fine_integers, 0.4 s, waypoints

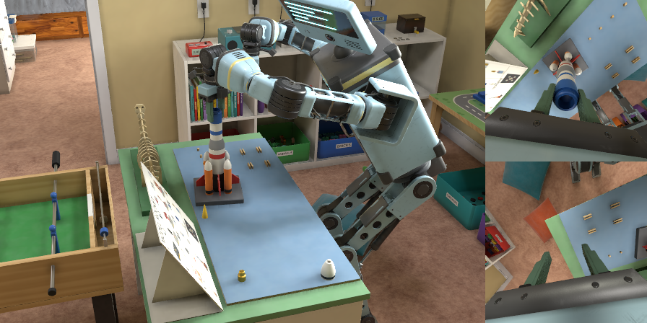R 418 -302 270, 0 0 -100, 0 100 0, 59. L 582 105 313, 0 0 -100, -73 -68 1, 40. Base. Camera 652 1841 1096, -8 -87 -48, -100 9 0
41761,-30200,26960,-62,31399,-61,5942,58181,10467,31320,28744,-12542,-47,4049,0,0,0

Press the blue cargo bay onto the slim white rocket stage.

41723,-30189,27019,-64,31381,-78,5942,58114,10451,31956,28732,-12539,-24,129,-10,26,3
